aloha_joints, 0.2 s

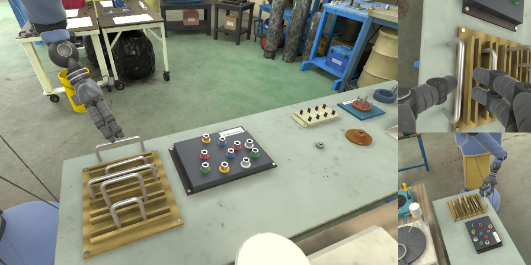R joints 116 -3 -133 126 -73 -8 -73, 612 -78 94, 36 -42 -83, 14 -86 49, 20, tips 0 -22 176, 15 20 178, -15 20 178. Torso joints 624. Camera 759 -699 562, 15 76 -63, 98 -20 -1
[2.032, -0.052, -2.324, 2.193, -1.271, -0.135, -1.280, 0.13, 0.000, -0.022, 0.176, 0.015, 0.020, 0.178, -0.015, 0.020, 0.178, 0.624]

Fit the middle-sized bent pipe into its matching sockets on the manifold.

[2.065, 0.049, -2.339, 2.230, -1.217, -0.167, -1.359, 0.13, 0.000, -0.022, 0.176, 0.015, 0.020, 0.178, -0.015, 0.020, 0.178, 0.625]
